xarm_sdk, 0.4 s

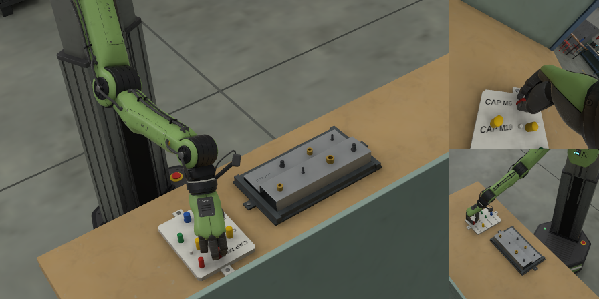R 585 -487 38, 0 0 -100, 62 -79 0, 5, tips 15 36 125, 24 56 126, 6 56 126, -10 40 66. Base. Camera 1246 -1347 1271, -44 61 -66, 85 52 -8
arm.set_servo_cartesian([584.8, -486.9, 37.8, -179.9, 0.0, 38.0])
arm.set_gripper_position(42)
arm.move_thumb(14.7, 36.3, 125.4)
arm.move_index(24.0, 55.7, 125.8)
arm.move_middle(6.1, 56.4, 126.1)
arm.move_ring(-10.0, 40.3, 65.9)
base.move(0.0, 0.0, 0.0)

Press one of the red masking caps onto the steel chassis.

arm.set_servo_cartesian([584.6, -486.4, 48.3, -179.8, 0.0, 37.2])
arm.set_gripper_position(0)
arm.move_thumb(16.9, 57.7, 117.1)
arm.move_index(21.7, 45.8, 122.6)
arm.move_middle(6.1, 49.2, 121.8)
arm.move_ring(-10.0, 40.3, 61.4)
